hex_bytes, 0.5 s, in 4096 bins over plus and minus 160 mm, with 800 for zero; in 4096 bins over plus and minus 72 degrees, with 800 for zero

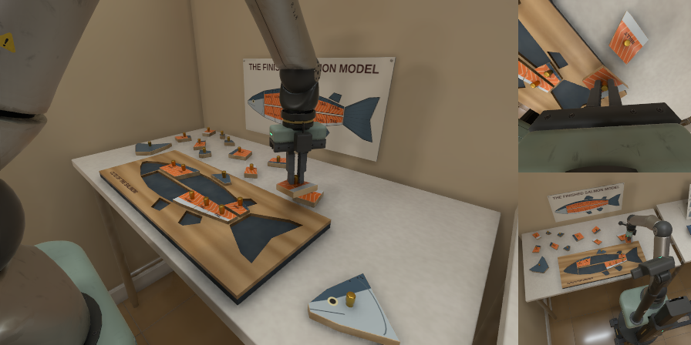R 78 255 525, 0 100 0, 98 0 19, 12. Base. Camera 1172, -1 42 91, 100 2 0

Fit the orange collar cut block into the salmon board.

B8E2967FE7F280FAC2FFF800800800
